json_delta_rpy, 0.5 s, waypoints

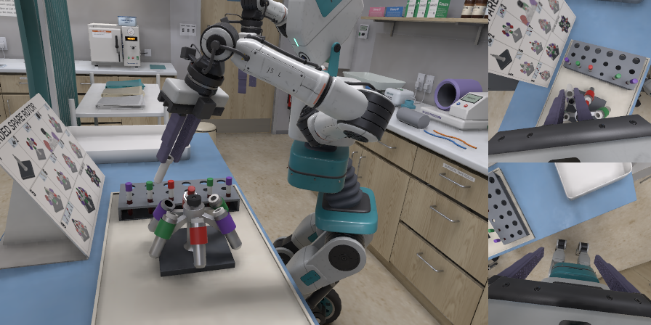R 299 57 281, 0 0 -100, 0 -100 0, 128. L 333 570 211, 42 -4 -91, -48 -86 -19, 22. Base. Camera 13 1221 486, 22 -90 -37, -96 -26 6

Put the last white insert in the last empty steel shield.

{"right": {"position": {"x": 0.0, "y": 0.0, "z": -0.3}, "rotation": {"roll": -0.1, "pitch": -0.1, "yaw": 0.0}}, "left": {"position": {"x": -51.8, "y": 30.3, "z": -24.9}, "rotation": {"roll": -2.7, "pitch": -7.8, "yaw": 6.0}, "grip": 0.00}}
